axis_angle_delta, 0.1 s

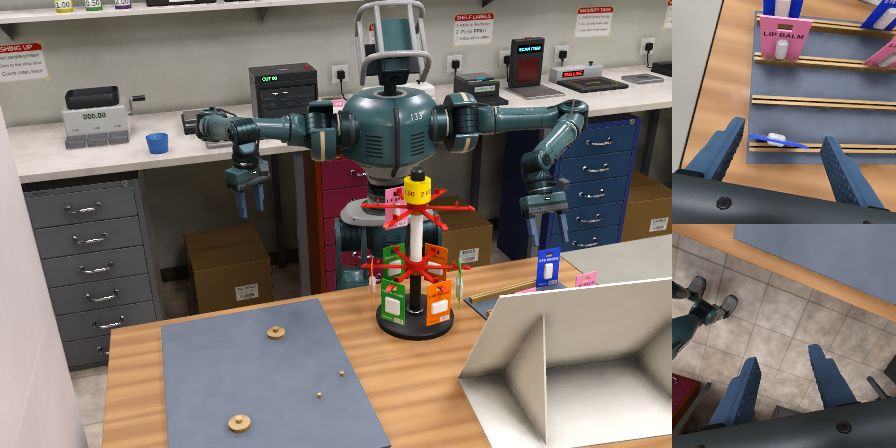R 379 -422 248, -1 1 -100, 70 -72 -1, 46. L 466 350 142, 52 7 -85, 13 -99 0, 73. Base. Camera 1918 -321 907, -90 7 -42, 9 100 -3

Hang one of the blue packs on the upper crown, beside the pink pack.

right position: 0.0 0.0 0.0
left position: 0.0 0.1 -0.8
